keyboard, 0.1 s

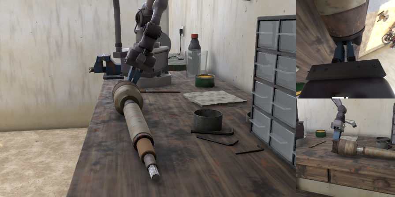R -60 191 1011, -41 91 3, -90 -40 -17, 9. Camera 1169, -1 25 97, 100 2 0

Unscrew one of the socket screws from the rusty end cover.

> d1 f1 k2 q1 j11 x9
